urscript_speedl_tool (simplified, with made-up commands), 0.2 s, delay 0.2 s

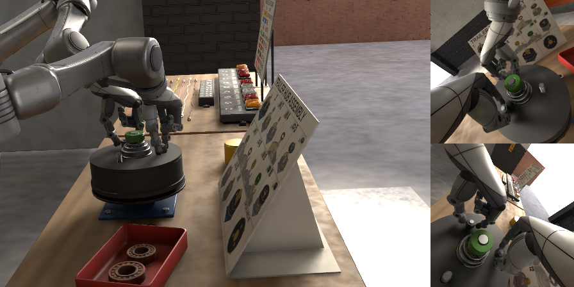R -131 349 1111, 0 100 -1, 31 1 95, 12, tips 15 30 134, 17 69 135, 7 48 74, -11 44 65. L -218 348 1160, 0 100 -1, -100 0 -7, 12, tips 15 -31 133, 16 -70 135, 7 -48 73, -11 -44 65. Base. Camera 487, -1 30 95, 100 4 0

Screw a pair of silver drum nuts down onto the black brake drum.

right: speedl(in_tool([0.002, 0.002, -0.001, 0.00, -0.01, -2.04]), a=5)
right: rq_move(238)
right: set_thumb([0.003, 0.024, 0.000])
right: set_index([0.003, -0.014, 0.000])
right: set_middle([0.000, 0.000, 0.008])
right: set_ring([0.000, 0.000, 0.006])
left: speedl(in_tool([0.000, -0.002, -0.002, 0.00, -0.01, -2.05]), a=5)
left: rq_move(237)
left: set_thumb([0.001, -0.011, 0.005])
left: set_index([0.001, 0.023, 0.000])
left: set_middle([-0.003, 0.002, 0.015])
left: set_ring([0.000, 0.000, 0.015])
set_base([0.000, 0.000, 0.00])
